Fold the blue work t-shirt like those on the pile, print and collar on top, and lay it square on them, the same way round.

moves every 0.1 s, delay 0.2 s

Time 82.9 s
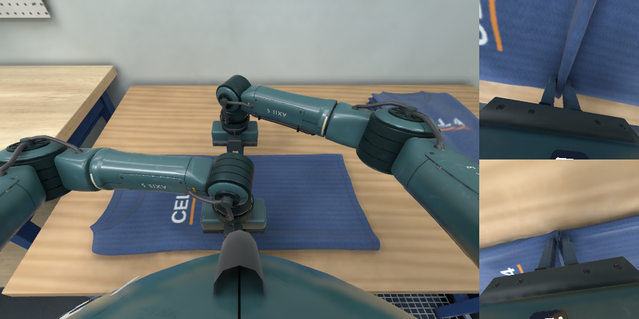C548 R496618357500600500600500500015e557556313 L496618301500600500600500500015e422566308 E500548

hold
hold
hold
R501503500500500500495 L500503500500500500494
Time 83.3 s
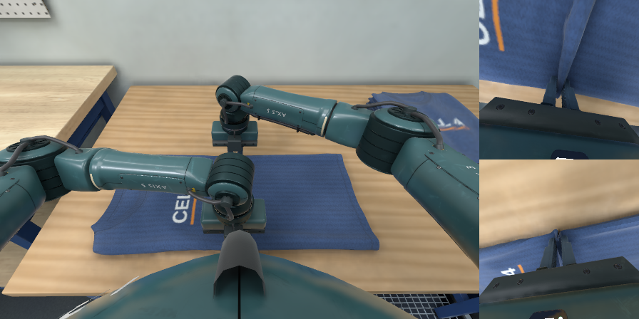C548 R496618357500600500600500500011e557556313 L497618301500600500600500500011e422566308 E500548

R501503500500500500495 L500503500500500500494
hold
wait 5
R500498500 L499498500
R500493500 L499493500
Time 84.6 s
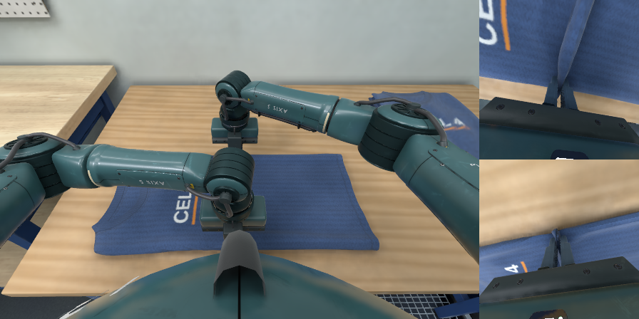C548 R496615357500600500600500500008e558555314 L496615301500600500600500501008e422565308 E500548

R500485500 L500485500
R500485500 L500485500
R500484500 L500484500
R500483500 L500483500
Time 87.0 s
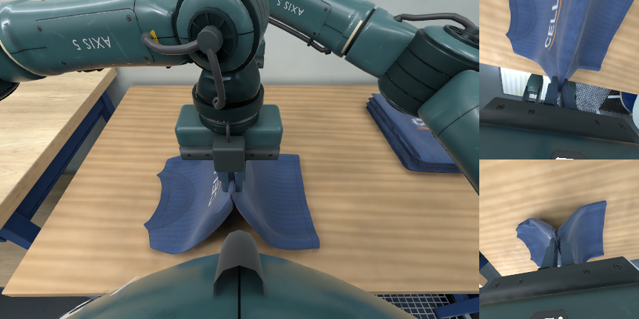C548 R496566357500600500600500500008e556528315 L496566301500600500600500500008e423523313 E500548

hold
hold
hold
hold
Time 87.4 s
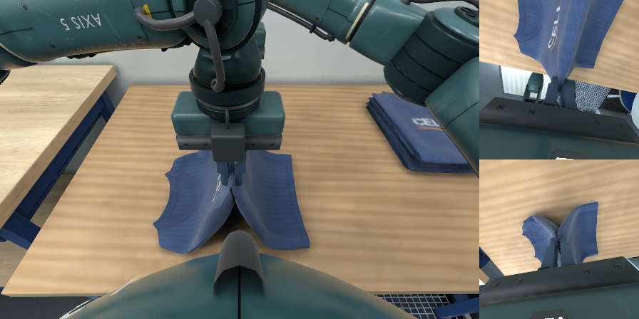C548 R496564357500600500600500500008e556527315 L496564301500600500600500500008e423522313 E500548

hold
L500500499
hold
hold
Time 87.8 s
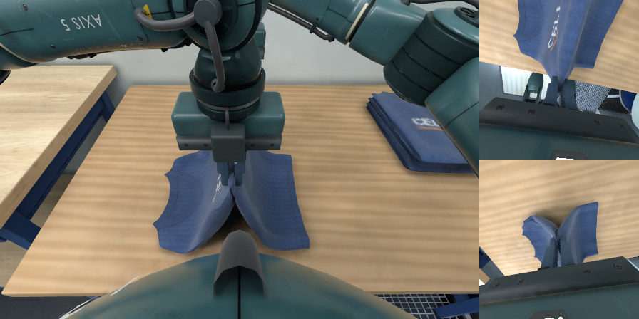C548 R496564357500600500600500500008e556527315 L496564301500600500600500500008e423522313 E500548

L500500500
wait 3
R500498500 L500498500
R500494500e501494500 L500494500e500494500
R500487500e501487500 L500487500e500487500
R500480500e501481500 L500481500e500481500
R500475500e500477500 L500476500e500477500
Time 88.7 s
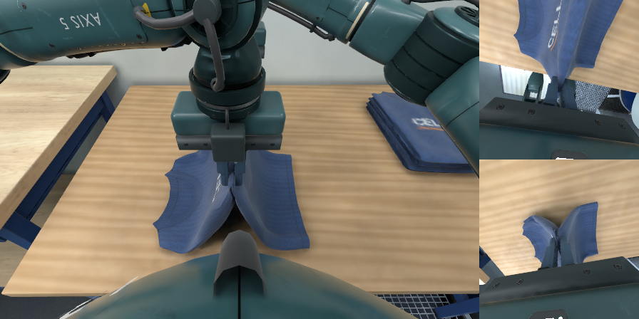C548 R496564357500600500600500500008e556527315 L496564301500600500600500500008e423522313 E500548

R500471500e499473500 L500471500e500474499
R500473500e500475500 L500473500e500475499
R500477500e500477500 L500477500e500477500
R500478500e501478500 L500478500e500477500
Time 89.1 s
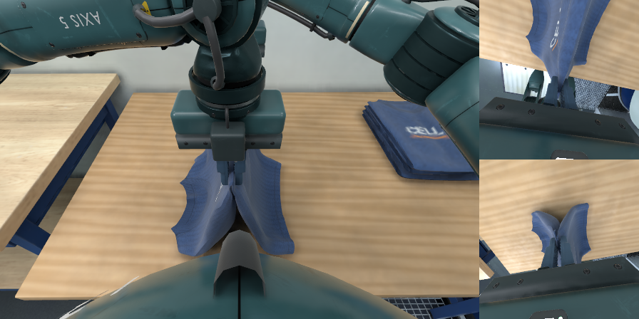C548 R497562357500600500600500500008e556525315 L496562301500600500600500500008e424520312 E500548

R500478500e501477500 L500477500e500477500
R500477500e501477500 L500476500e500477500
R500477500e500477500 L500477500e500477500
R500477500e500477500 L500477500e500477500
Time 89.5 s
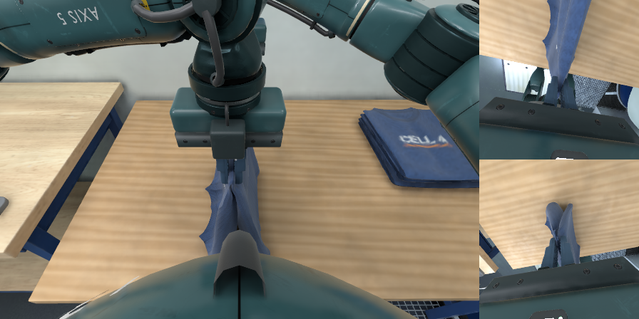C548 R497563357500600500600500500008e556525315 L496563301500600500600500500008e424520313 E500548

R500477500e500477500 L500477500e500477500
R500477500e501477500 L500477500e500477500
R500479500e501478500 L500480500e500478500
R500483500e502481500 L500484500e499480500
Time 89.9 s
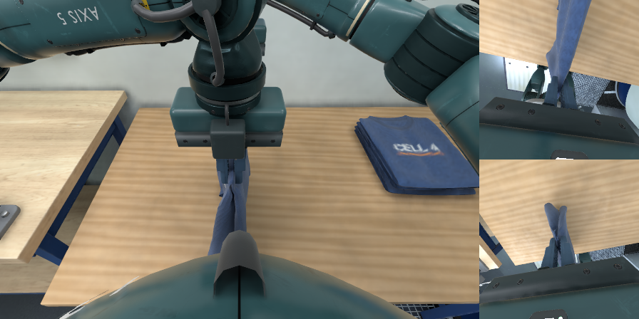C548 R497563357500600500600500500008e556525315 L496563301500600500600500500008e424520313 E500548

R500490500e502488500 L500490500e499487500
Le500494500
hold
hold
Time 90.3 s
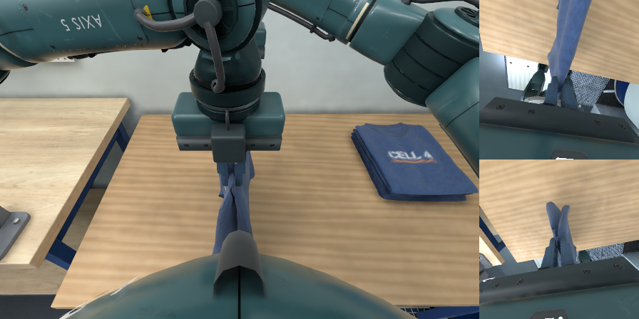C548 R497564357500600500600500500008e556527315 L496565301500600500600500500008e423522313 E500548

hold
hold
hold
hold
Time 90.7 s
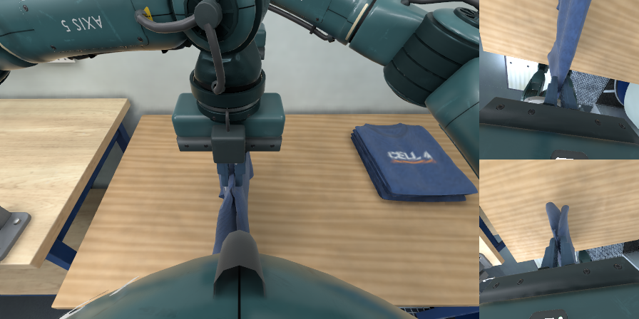C548 R497564357500600500600500500008e556527315 L496564301500600500600500500008e423522313 E500548

hold
hold
hold
hold
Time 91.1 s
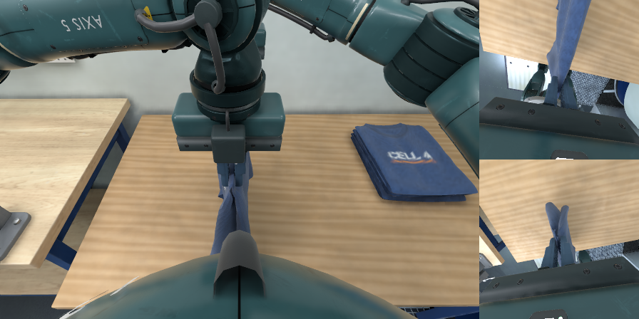C548 R497564357500600500600500500008e556527315 L496564301500600500600500500008e423522313 E500548

hold
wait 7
R501498501500502501500 L499498500501501500500
R503497502500503501500 L497496501501503501500
R505496503500504501500 L496495503500504501500
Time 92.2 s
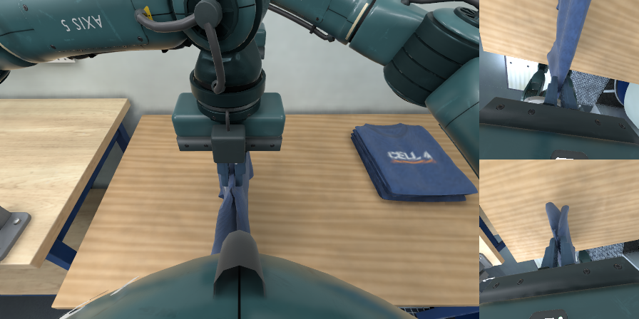C548 R497564357500600500600500500008e556527315 L496564301500600500600500500008e423522313 E500548

R505496503500505501500 L496496504500505502500
R506496504500505502500 L496497505500506502500
R507496504501506503500 L496497505500506502500e499493498
R509497504501507503500 L495497506500506503500e498489497
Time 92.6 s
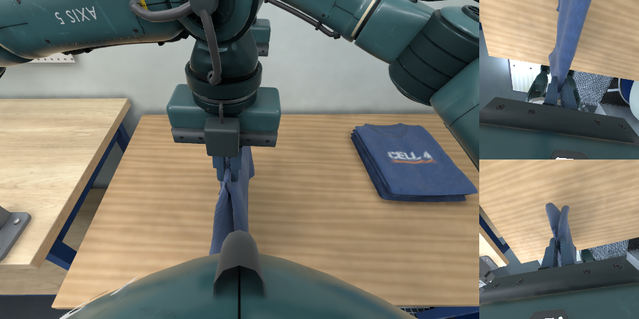C548 R499562359498600500600502493008e558526315 L495562303498600500600502492008e423521312 E500548

R509497505500508503500 L495496507501507504500e499487497
R511496506500509504500 L495496508501509504500e500485496
R513496508501510505500 L495496511501510505500e501483495
R515496508502510505500 L495496513501511506500e503486496
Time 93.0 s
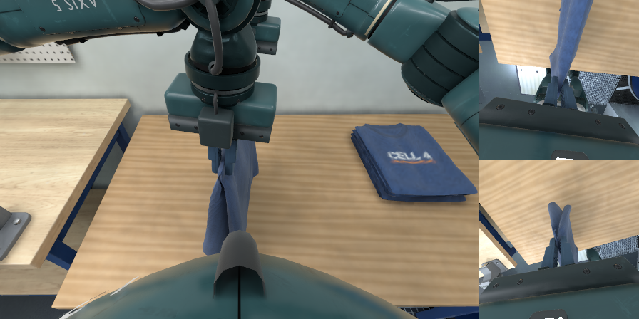C548 R503561361493600501598507482008e563527315 L493561306493600501598507482008e422516311 E500548

R517496508502511506500 L495496514502512506500e504486496
R518496509502512507500 L495496515502512506500e505483495
R519496509502513507500 L495496517503513507500e506481494
R519496509503514507500 L495496519503514508500e507481494
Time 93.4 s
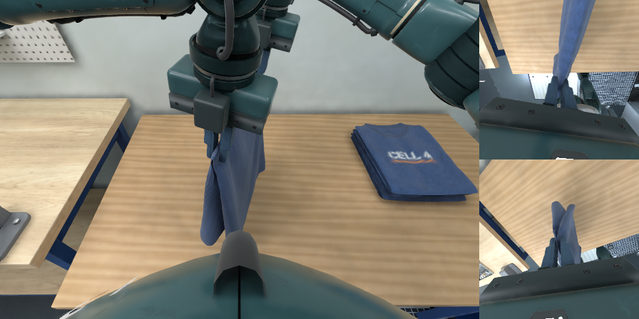C548 R509559364485599505593516467008e571528314 L490559312485599505593516467008e424509309 E500548

R519496509503514507500 L496496520504513507500e507486496
R520496509504514507500 L496496522504513507500e508487496
R519496509504513507500 L497496522505514507500e508486495
R519496508505513507500 L498495523505514507500e508488495
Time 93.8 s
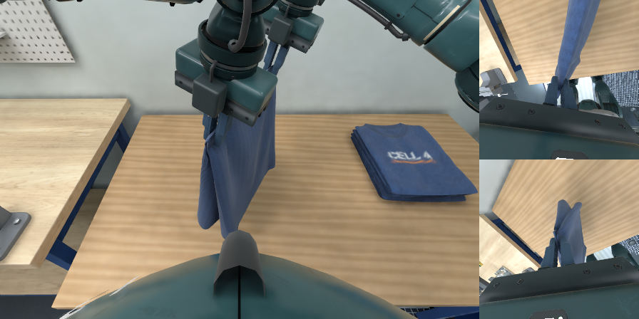C548 R517558368477596514583527450008e581530311 L489558320477596513583527451007e427503307 E500548

R518496508505513507500 L498495522505513507500
R518496507505513507500 L498496523506512507500
R516496507505512506500 L499497522506512506500
R515496506506511506500 L500497522506512505500
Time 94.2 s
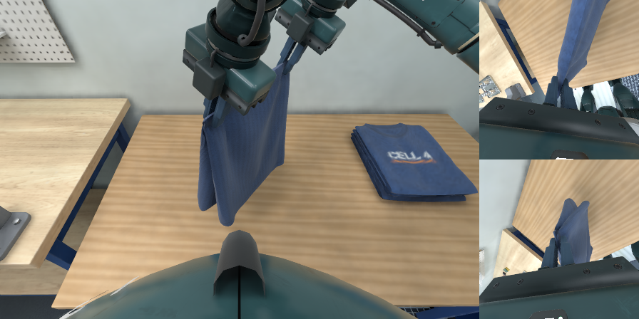C548 R525556371471592525569538439007e590532308 L488556329471592525569539439007e430500306 E500548

R515496506506511506500 L500496522506512505500
R516497506506512505500 L501496523507512506500
R516497507507513505500 L501496525508512506500
R516496507508512506500 L502496526508512506500
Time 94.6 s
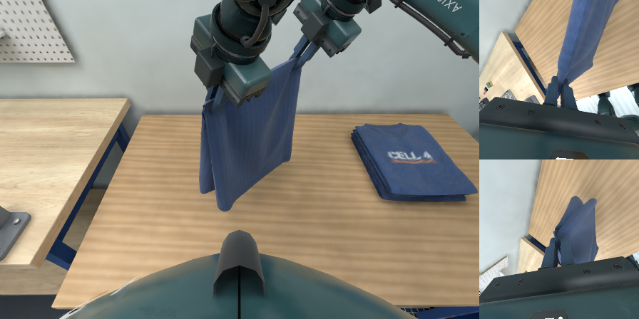C548 R531555374469587538555549432007e598534304 L488555339469587538555549432007e431499306 E500548

R516496507508512506500 L503496526508512505500
R516496506508512505500 L504496526508512505500
R515496506509512504500 L504496526509512504500
R514496506509512504500 L504496526509512504500
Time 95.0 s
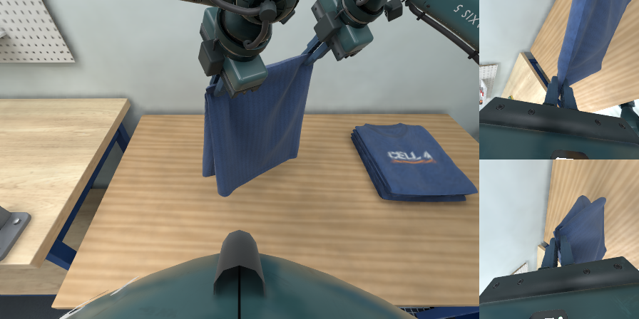C548 R538553377471580553539560430007e604536299 L489553350470580552539560430007e432499306 E500548

R514497506508511504500 L504497525509512504500
R513497505508511503500 L505497524509511503500
R512496504508510503500 L506497522508510503500e498506503
R511497503508509502500 L506496520507509502500
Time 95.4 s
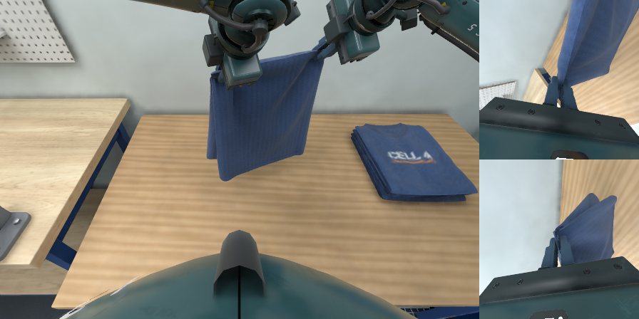C548 R544552379476571566524570433007e609538295 L491552360476571566524571433007e432500306 E500548

R509497503507508502500 L505497518507509502500
R508498503506507502500 L504497516506507501500
R507498502505506501500 L504498513505506501500
R506498502504506501500 L503498512505505501500
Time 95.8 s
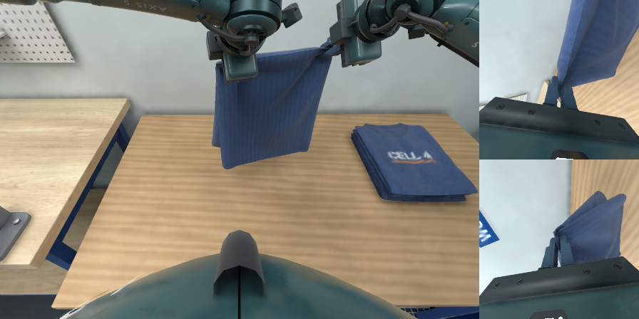C548 R548551380483563575514577438007e612540293 L493551368483564575514577438007e432502307 E500548

R504499501503505501500 L503499510504505501500
R503499501503504501500 L502499508503504500500
R503499501503503500500 L502499507503504500500
R503499500502503500500 L502499506502503500500
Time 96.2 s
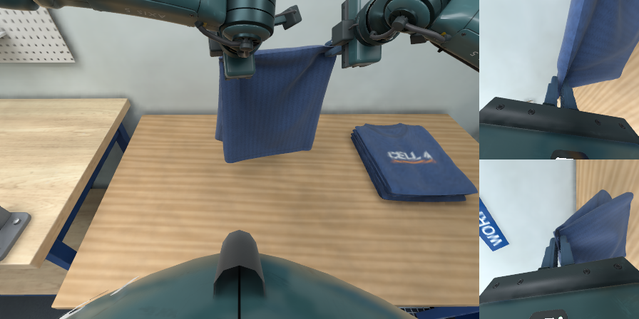C548 R549550381487559579509580441007e612540292 L494550372487559579509580441007e431503308 E500548

R503499500501503500500 L502499504502502500500
L501499502
hold
hold
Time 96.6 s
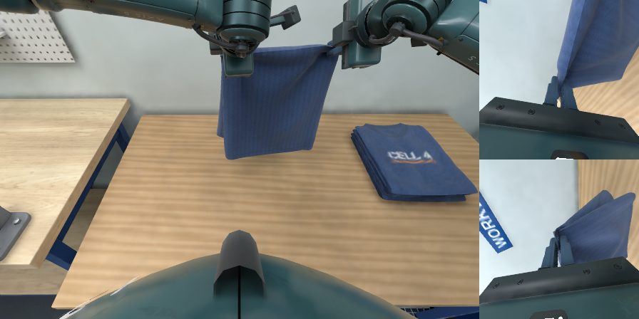C548 R551550381490558581507582443007e612541292 L495550374490557581508582443007e430503308 E500548

hold
hold
hold
hold
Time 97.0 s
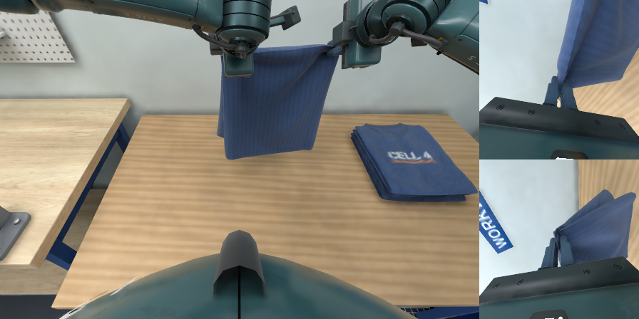C548 R551550381490558581507582443007e612540292 L495550374490557581508582443007e430503308 E500548

hold
hold
hold
hold
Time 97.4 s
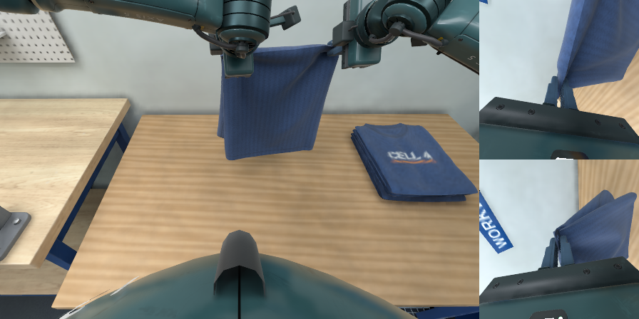C548 R551550381490558581507582443007e612540292 L495550374490557581508582443007e430503308 E500548

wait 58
B500498500
B501492498
B503483497
B505475496
L503500501500501501500 B506470495
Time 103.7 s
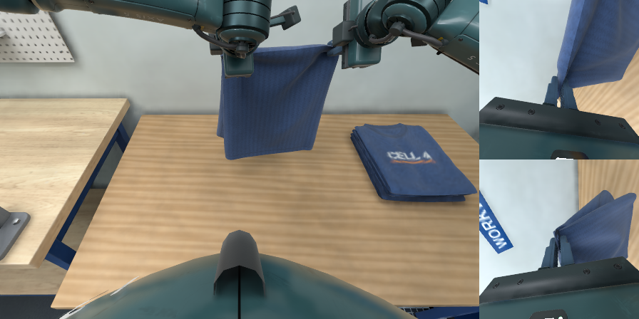C548 R551550381490558581507582443007e613541292 L495550374490557581508582443007e431503308 E500548

B506470494
B505474495
B504481497
R498499499501500500500 L498500499 B502491499
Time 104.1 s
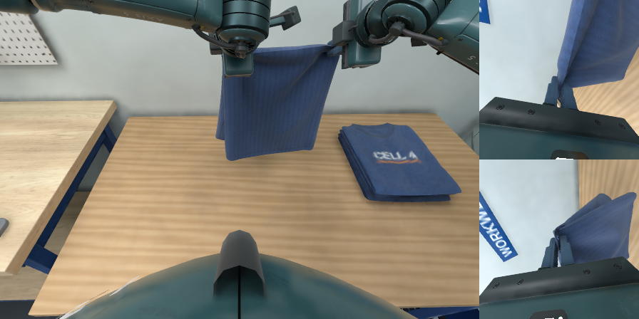C548 R550550381490558581507582443007e612540292 L495550374490557581507582443007e430503308 E500548

hold
B500500500
B500499499
B500497499
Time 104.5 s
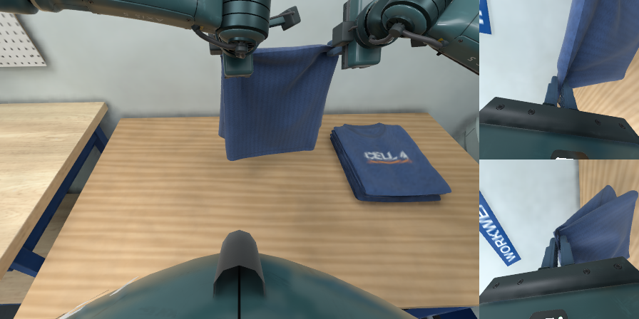C548 R550550381490557581507582443007e612541292 L495550374490557581507582443007e430503308 E500548

B501496499
B501495499
B501494499
B501493499
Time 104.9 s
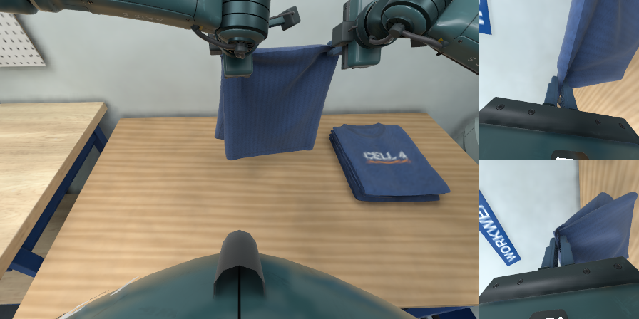C548 R550550381490557581507582443007e613541292 L495550374490557581507582443007e430503308 E500548

R501500500 B502492499
B502492499
B502491499
B502491498
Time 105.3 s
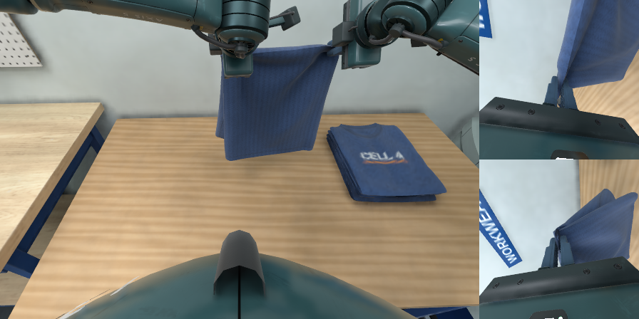C548 R550550381490557581507582443007e613541292 L495550374490557581507582443007e431503308 E500548

B502490498
B502490498
B502490498
B502489498
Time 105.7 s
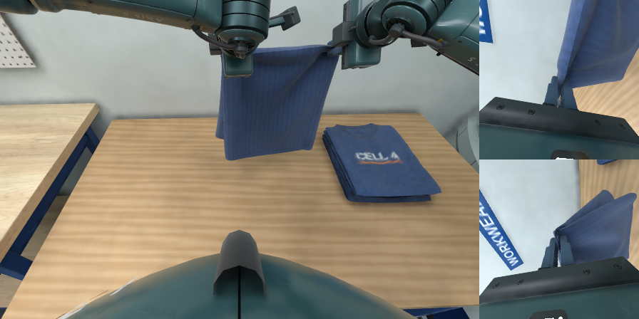C548 R550550381490557581507582443007e612541292 L495550374490557581507582443007e430503308 E500548

B502489498
B502489498
B502489498
B502489498
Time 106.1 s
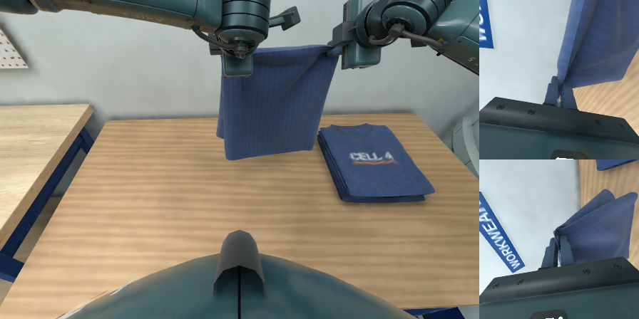C548 R550550381490557581507582443007e613541292 L495550374490557581507582443007e431503308 E500548

B503489498
B503490498
B502490498
B502490499
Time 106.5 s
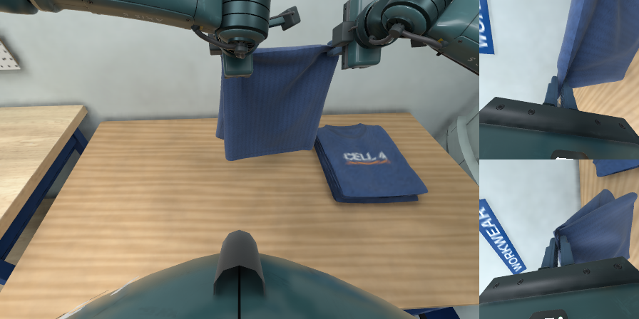C548 R550550381490557581507582443007e612541292 L495550374490557581507582443007e430503308 E500548

B502490499
B502491498
B501492498
B501493499
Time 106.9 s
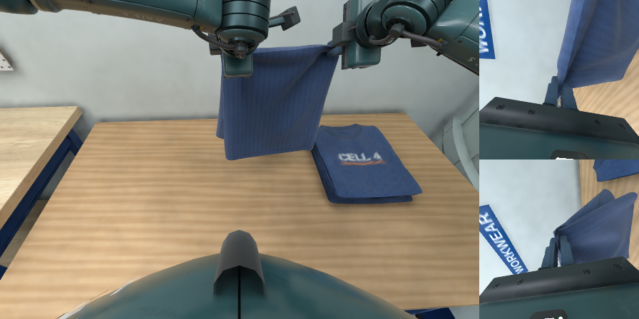C548 R550550381490557581507582443007e613541292 L495550374490557581507582443007e431503308 E500548

B501493499
B502494499
B501495499
B501496499
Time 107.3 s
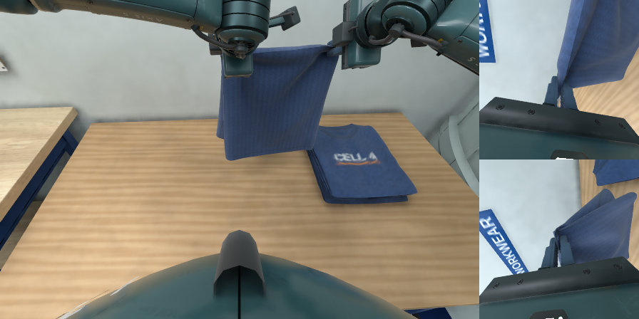C548 R551550381490557581507582443007e613541292 L495550374490557581507582443007e431503308 E500548

B501496499
hold
B500498500
hold
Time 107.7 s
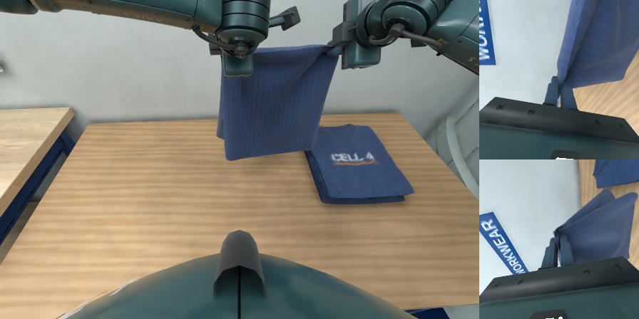C548 R550550381490557581507582443007e612541292 L495550374490557581507582443007e430503308 E500548

hold
hold
hold
hold
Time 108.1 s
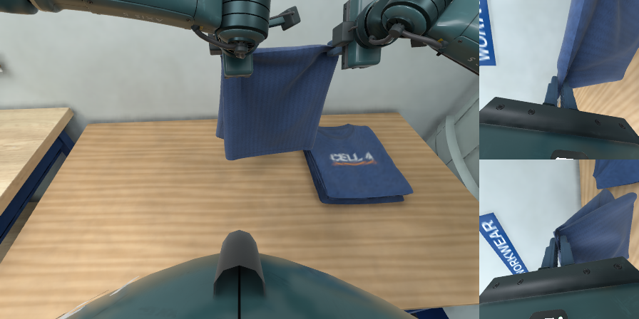C548 R550550381490557581507582443007e612541292 L495550374490557581507582443007e430503308 E500548

hold
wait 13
R500500501 L500500501
R500500502 L500500502
R500500504501500500500 L501500505501501500500
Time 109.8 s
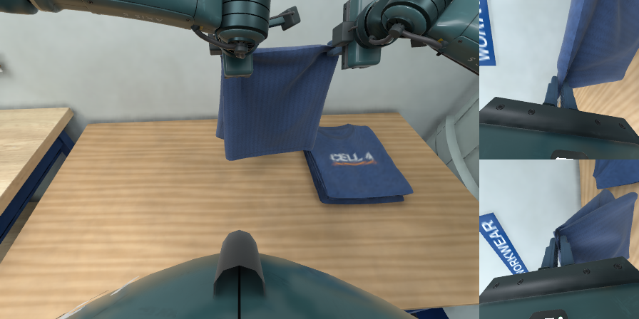C548 R550550381490557581507582443007e612541292 L495550374490557581507582443007e430503308 E500548

R501500506502500500500 L501500507502501500500
R501500509503500500500 L501500510503501500500
R501500511503501501500 L501500512503501500500
R502501514503501501500 L501500514503502500500
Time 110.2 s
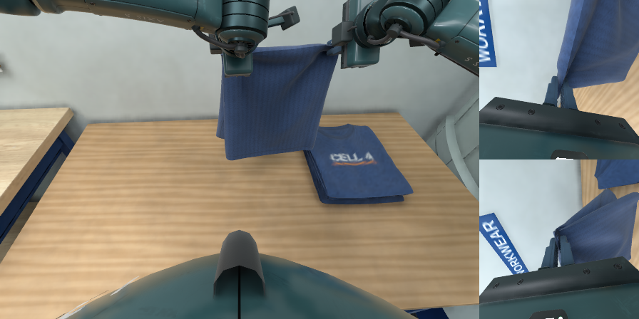C548 R551550383490556582507583445007e612541292 L495550376491556582506583444007e431504308 E500548

R502501515503501501500 L502500516504503500500
R502501517504501500500 L502500519504503500500
R502500519505500500500 L503500520504503500500
R502500520505500500500 L502500522505502500500
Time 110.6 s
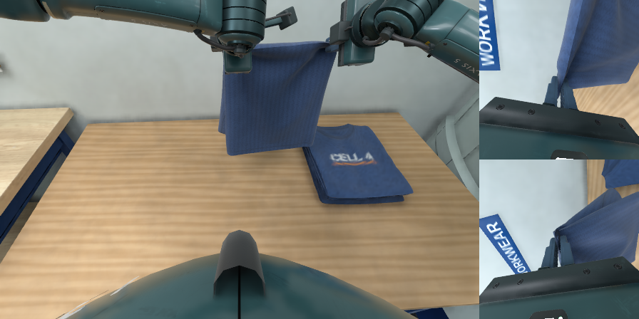C548 R551551389491552585505585448007e610542294 L496550383494552585505585448007e431507309 E500548

R503499521505501501500 L503501523506503500500
R503500522505501501500 L503500524506503500500
R503500523506501501500 L503500525506503500500
R503500524506501500500 L503500526506503500500
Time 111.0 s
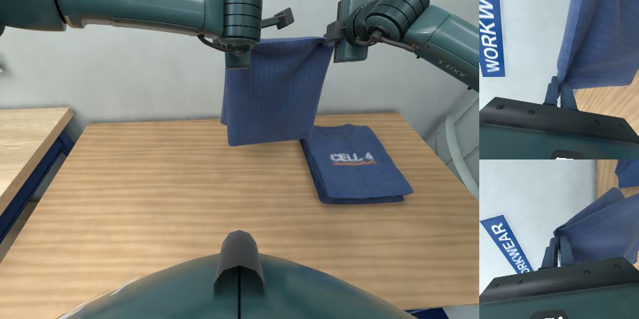C548 R552551398491546588505589454007e607544297 L497551392497546589503589454007e433510311 E500548

R503500524506501501500 L503500526506504500500
R503500525506501501500 L503500526506504500500
R503500524506501501500 L502500526506503500500
R503500524506501500500 L503500526506503500500
